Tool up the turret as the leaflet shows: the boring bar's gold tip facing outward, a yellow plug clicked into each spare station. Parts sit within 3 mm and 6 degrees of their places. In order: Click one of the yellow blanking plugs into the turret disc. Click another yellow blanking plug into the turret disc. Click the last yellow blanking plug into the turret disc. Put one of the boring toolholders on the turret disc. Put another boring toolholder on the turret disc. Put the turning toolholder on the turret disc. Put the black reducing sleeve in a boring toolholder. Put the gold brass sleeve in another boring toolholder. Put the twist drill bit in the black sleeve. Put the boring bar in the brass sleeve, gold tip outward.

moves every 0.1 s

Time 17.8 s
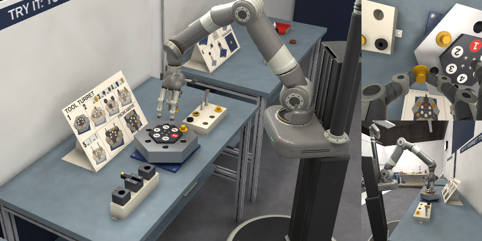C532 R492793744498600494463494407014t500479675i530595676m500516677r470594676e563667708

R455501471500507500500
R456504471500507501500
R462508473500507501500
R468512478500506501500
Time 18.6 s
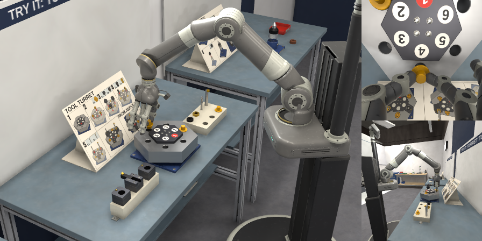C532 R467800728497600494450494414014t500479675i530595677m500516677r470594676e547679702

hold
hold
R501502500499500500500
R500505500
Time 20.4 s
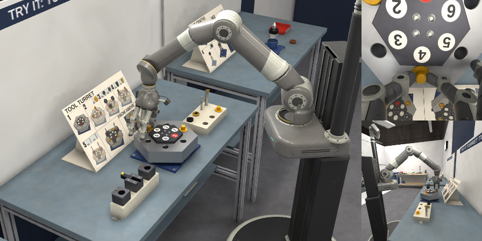C532 R467807728497600494450493414014t500478675i530595677m500516677r470594676e545682703

R500500500t500498500m500501500
Rt500497500m500503500
Rt500496500m500504500
Rt500494500i500509496m500507500r500509496
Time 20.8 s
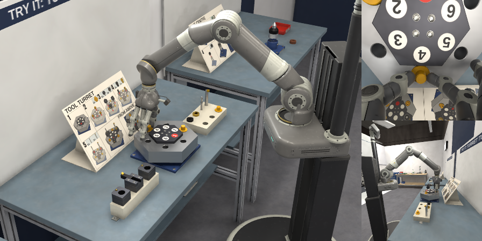C532 R467807728497600494450493414021t500475675i530595677m500520677r470595676e545682703

Rt500493500i500517491m500507500r500519490
R500497500t500494501i500517490
R500490500i500514491m500503501r500516489
R505484504t500500501i500512491r500513490
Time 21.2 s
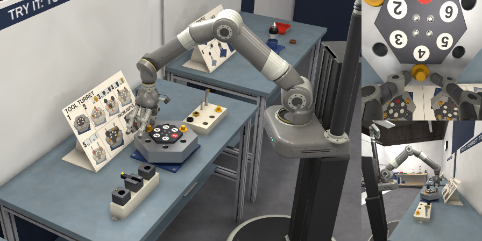C532 R467804728497600494450493414034t500469676i530614666m500526678r470615665e546681703

R515481512t500502500i500511491r500511492
R526482520500499500500i500506495
R534488527i500505496r500503497
R539494530i500505496r500501499e519485509
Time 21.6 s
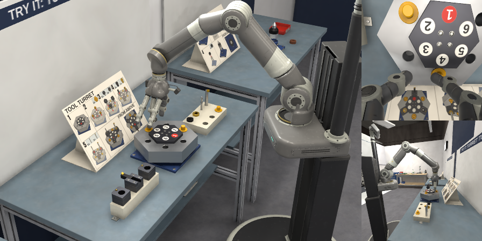C532 R480798737497600494451493413032t500471676i530621660m500527678r470623658e554673706

R540498532500499499500i500504496
R539498531500498499500
R540498532
R540499532500499500500
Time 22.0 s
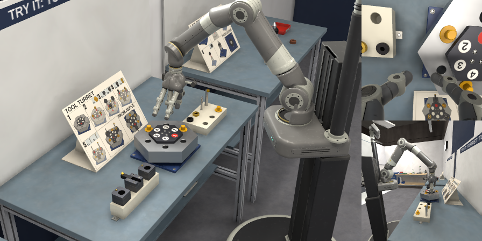C532 R495797750497600494452493412032t500471676i530624657m500527678r470625657e563668711

R540500531
R540500531500499499500
R540500531500499499500
R539501531500499500500
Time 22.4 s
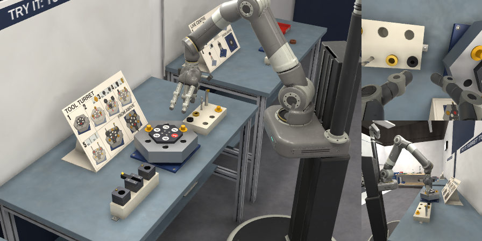C532 R516797765497600493454492411032t500471676i530625657m500527678r470625657e571664716

R540502531501499500500
R540503532
R539505531500499499500
R539507531
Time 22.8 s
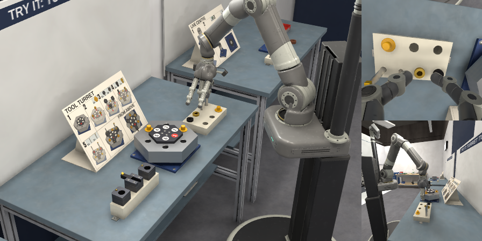C532 R533799779497600493456493411032t500471676i530625657m500527678r470625657e577663723

R539510531500499500500
R536514528e504506517
R530518523501499500500
R520519516
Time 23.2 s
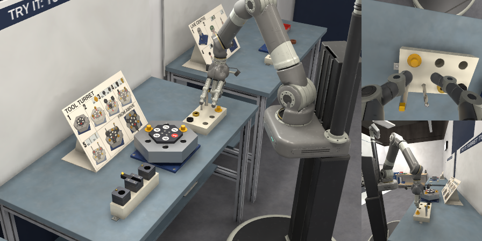C532 R547805790497600493457493410032t500471676i530625657m500527678r470625657e579666731

R510517508
R504512503
hold
R501500500500500500500
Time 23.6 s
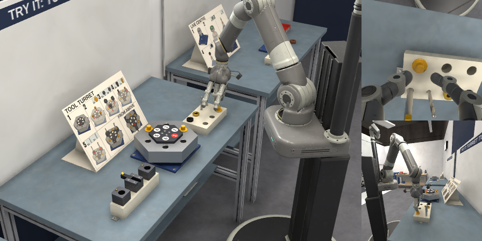C532 R550810792497600494457493410032t500471676i530625657m500527678r470625657e579669734

hold
R500500500
R499502500
R500505500
